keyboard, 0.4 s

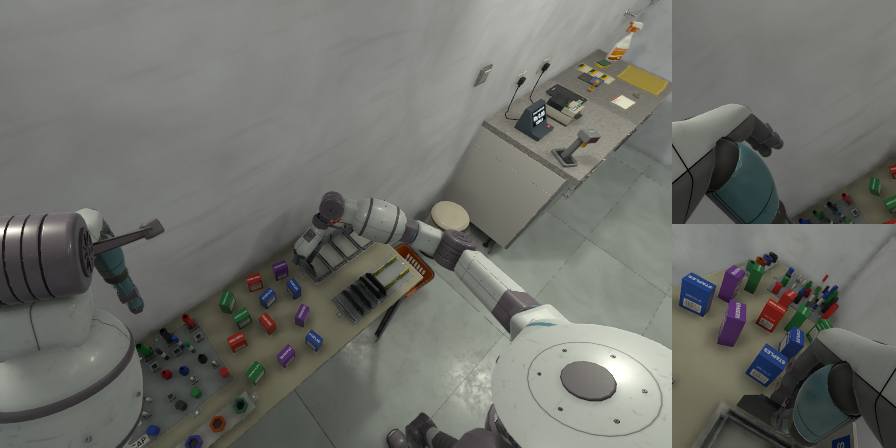R -15 1104 631, 0 100 0, -76 0 -65, 2, tips 22 47 153, 34 70 155, 9 69 154. L -314 511 261, 0 100 0, 63 0 -78, 119, tips 21 14 152, 30 -130 154, 6 -130 154. Base. Camera 1197, 7 81 59, 100 -8 0

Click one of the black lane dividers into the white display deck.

R> a1 w1 x2
